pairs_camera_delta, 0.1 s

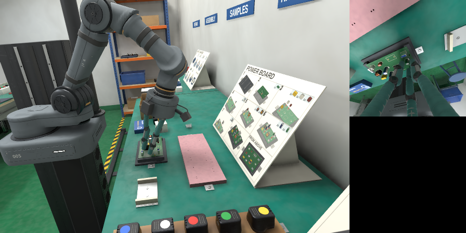R -88 106 708, -27 88 40, 36 48 -80, 19. Base. Camera 396, -7 -93 -36

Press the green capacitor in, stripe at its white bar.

position x=+0 y=+0 z=+1 grip=+8
